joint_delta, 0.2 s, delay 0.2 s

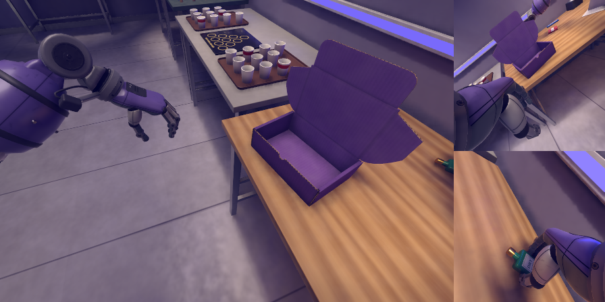R joints 81 70 -62 55 56 -46 33, 510 -669 16, -11 -13 -99, 78 -63 0, 39, tips 16 19 124, 21 73 125, 4 74 125, -13 74 122. L joints 83 46 -41 94 87 -81 -38, 534 174 126, 0 1 -100, -29 96 1, 47, tips 15 -15 124, 21 -78 126, 4 -78 125, -13 -79 121. Torso joints 377. Base. Head 0 49. Camera 180 0 472, 65 0 -76, 0 -100 0

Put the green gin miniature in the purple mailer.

R509537510557509469492485t500516497i500491498m500494498r500496499 L500501500501500500500499t500500500i500500500m500500500r500500500 B500500500 E500500
